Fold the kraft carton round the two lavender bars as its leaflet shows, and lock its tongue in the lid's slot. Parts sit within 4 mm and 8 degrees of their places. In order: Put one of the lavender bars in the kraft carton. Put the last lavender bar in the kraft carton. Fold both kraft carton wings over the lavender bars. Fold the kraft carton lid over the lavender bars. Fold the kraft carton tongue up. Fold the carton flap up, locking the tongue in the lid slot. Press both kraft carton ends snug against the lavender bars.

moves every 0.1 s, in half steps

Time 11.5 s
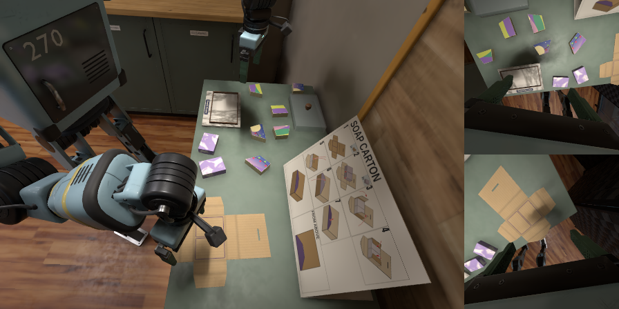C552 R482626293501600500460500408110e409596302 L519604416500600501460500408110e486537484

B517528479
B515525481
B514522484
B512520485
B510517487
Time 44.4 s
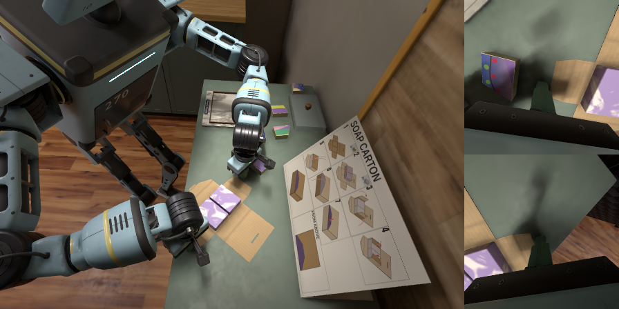C552 R477671298496600495433493426000e407613276 L517672361504600505431506428000e520607434

R508504508e512496503 L492504492
R507502510 L492502492
R508502508 L492502492500500500500
R504498504 L494498494
R504494504502498502500 L496494496498500498500
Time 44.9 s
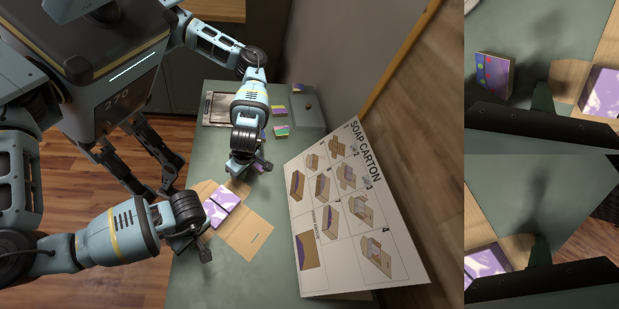C552 R478671300495600494432493427000e409612276 L515672359505600505431507428000e520607433

R504488504509500511500 L496488496488500491500
R504484506519502517500 L496484496481502483500
R506482506525502519500 L496482496475502479500
R508484508527502520500 L494484494473502480500e512492533
R509484511529500516500 L490486491471500484500
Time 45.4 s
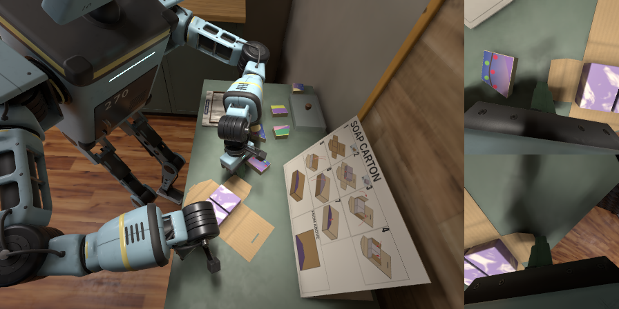C552 R479668300480597510433494426000e415611278 L515669359520597489431506427000e522605439

R511484513531496512500 L489486489469496486500
R513486515530496508500 L485484487471488486500
R515486517526496500500 L485482485475482488500
R515484519521494489500 L483478481475486486500
R517482521515492479500 L481476481473494486500
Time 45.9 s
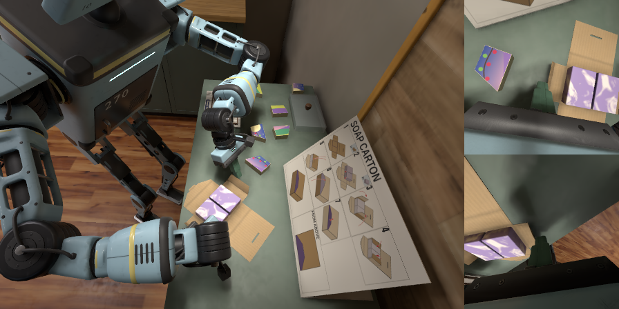C552 R482664304475591532436508424000e419612280 L512664356534589470439496421000e523608444

R517482521512496475500 L481476479474502492500
R517482521508502474500 L481480479482508499521e502500506
R519484523505502484500 L481484479488508501500e500496496
R519490523 L481488479494504502540e499498486
R519496523 L479492477496500504530e495502480
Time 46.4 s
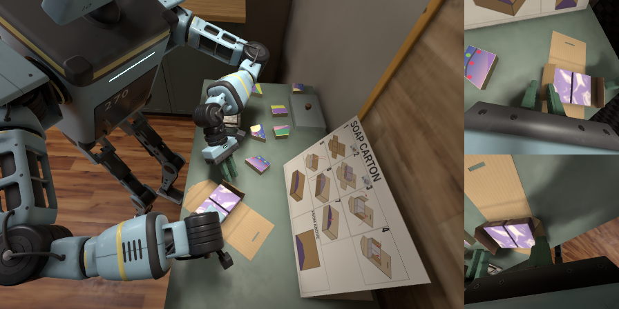C552 R487659310491592539441526424000e416613279 L506659349536581453437484424028e522609443

R517500521500502500500 L479496475498500504537
R517502519 L479496475
R515506519 L477496475500500500531
R515510519502500498500 L478494473
R513512515504500494500 L476492473502500498500
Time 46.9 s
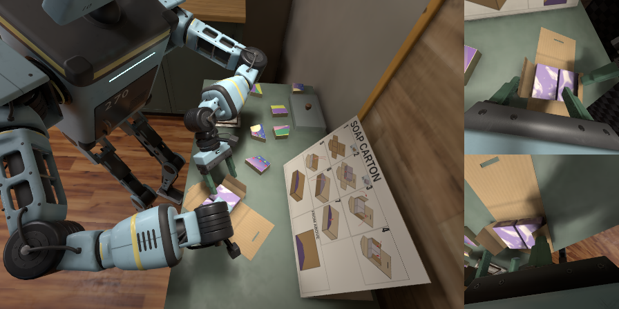C552 R492660316492592539440527425000e420615282 L500657342535581452437483424087e520610435

R508508508504500496500 L477494475504500496500
L481498477
L483502479502500498500e490494471
Re498494496 L485506483
L487512483504500496500
